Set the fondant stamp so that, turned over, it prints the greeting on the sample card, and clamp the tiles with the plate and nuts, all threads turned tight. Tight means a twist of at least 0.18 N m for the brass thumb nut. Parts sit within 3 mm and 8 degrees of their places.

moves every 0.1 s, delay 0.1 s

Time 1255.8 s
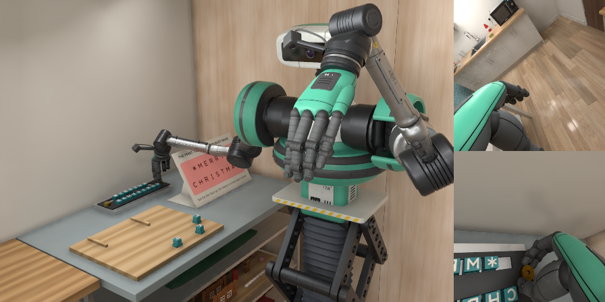C517 R420671720500600500465500594021t517529624i524564624m507566624r490543556l478542551e506627662 L528557429499600500560500580096t515512623i521394624m504394625r487393622l472396602e591575468

R501500501500455501500m500501500
R501500501500455501500t497499500m500499500
R500500501500455501500
R501500501500455501500
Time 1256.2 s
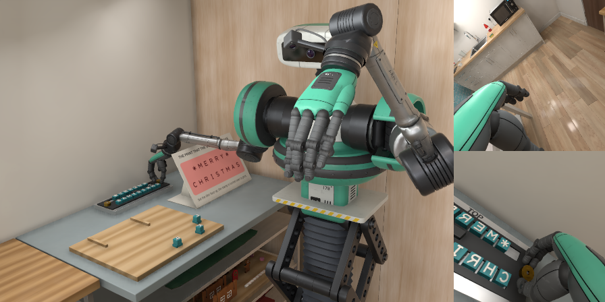C517 R420671719501600499417501556024t517528624i524567624m507567624r490543556l478542551e515623666 L528557429499600500560501580096t515512623i521394624m504394625r487393622l472396602e591575468

R500500501500455502500t498499500i500499500
R500500500500454502500
R500500500500456501500t498498500i500499501m500497501r500498510l501497509
R500500500500460501500t499498501i500498501
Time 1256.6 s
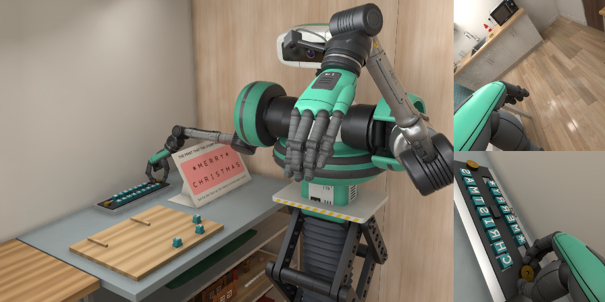C517 R421671719500600500400500497024t516527624i523566624m507567624r490542556l478542551e510617670 L528557429499600500560501580096t515512623i521394624m504394625r487393622l472396602e591575468

R500500500500464500500i500497501m500496501
R500500500500476500500i500496500m500495500
Ri500495500m500495500
Ri500495500m500501500
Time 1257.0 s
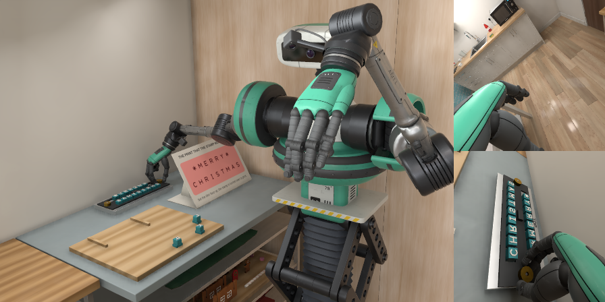C517 R420671719500600499410499457022t515525625i524562625m506562625r490541566l479539560e493608670 L528557429499600500560501580096t515512623i521394624m504394625r487393622l472396602e591575468

Ri500495500
R501501500501501500500t500505499i500498499m500498499
R501501500501502500500t501512497i499496498m500493498r500500498l500500498
R501501501500512500500t501518495i498493497m499491497r500500497
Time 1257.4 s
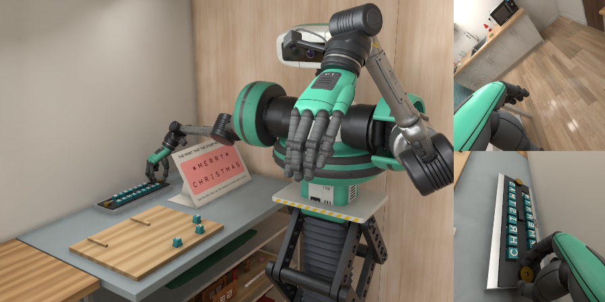C517 R420671719499600500410500457020t515526625i524560626m507562625r490541566l479539560e493608670 L528557429499600500560501580096t515512623i521394624m504394625r487393622l472396602e591575468

R500502501500526500500t502519495i498491497m499490496l501500497
R500502501500537500500r500500497
R500501501500542500500r500500497l501501497
R500502501500544500500t507517495r500500497
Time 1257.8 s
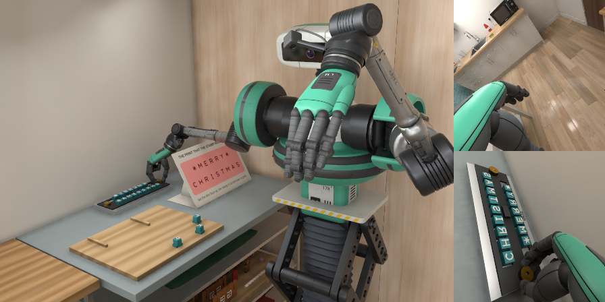C517 R420671719500600500400500492017t512528624i524560625m506561625r490541562l479539557e505615670 L528557429499600500560500580096t515512623i521394624m504394625r487393622l472396602e591575468

R500502501500545500500r500500497l500500498
R501502500500546500500l500500498
R501502500500546500500i498492497r500501497l500500498
R500502500500545500500e496515490
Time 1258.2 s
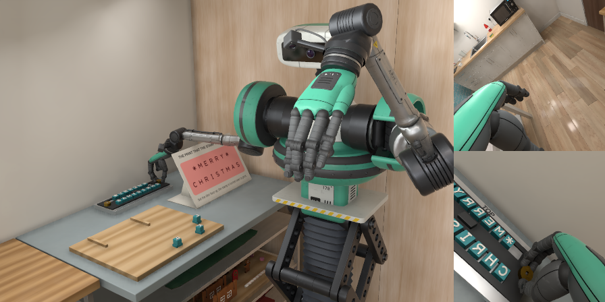C517 R420671720500600500414500551017t514529624i524560625m506561625r490541559l479540554e516618669 L528557429499600500560501580096t515512623i521394624m504394625r487393622l472396602e591575468

R500502500500545500500t504516496l500501498
R500502500500546500500r499501499
R500502500500546499500
R500502500500538499500t502509498i499495499m500495498
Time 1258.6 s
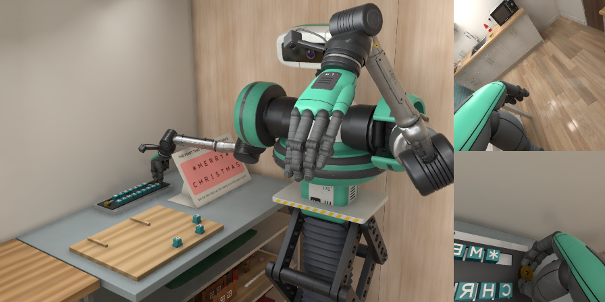C517 R420671720499600500460499592017t515529624i524561625m506561625r490542557l479541551e512624665 L528557429499600500560501580096t515512623i521394624m504394625r487393622l472396602e591575468

R500501500500522499500t500501500i500499500m500499500r501499500l500500501
Rt500499500i500501500m500501500
Rt501499500i500502500m500501500
Rt501498500i500503500m500502500
